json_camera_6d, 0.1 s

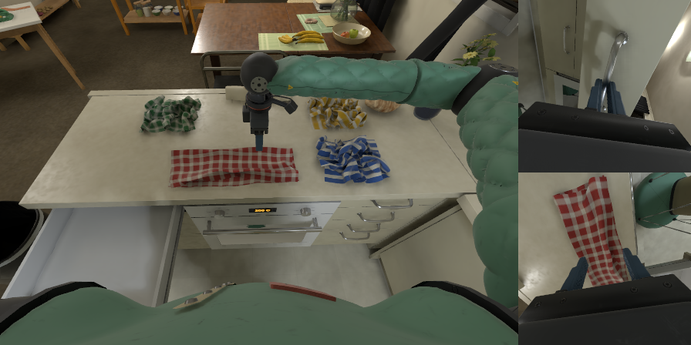R 0 -106 656, 0 57 82, 0 82 -57, 64. L -547 503 604, -3 -60 80, 1 -80 -60, 11. Base. Head 0 55. Camera 1583, 0 -57 -82
{"right": {"position": [0.000, -0.106, 0.656], "rotation": [1.000, -0.001, 0.003, 0.002, 0.820, -0.573], "gripper": 0.064}, "left": {"position": [-0.547, 0.503, 0.604], "rotation": [-0.999, 0.014, -0.031, 0.007, -0.797, -0.604], "gripper": 0.011}, "base": [0.000, 0.000, 0.000], "head": [-0.002, 0.959]}

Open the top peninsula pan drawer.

{"right": {"position": [0.000, -0.106, 0.656], "rotation": [1.000, -0.001, 0.003, 0.002, 0.820, -0.573], "gripper": 0.064}, "left": {"position": [-0.547, 0.507, 0.599], "rotation": [-0.999, 0.021, -0.030, 0.001, -0.797, -0.604], "gripper": 0.001}, "base": [0.000, 0.000, 0.000], "head": [-0.002, 0.959]}
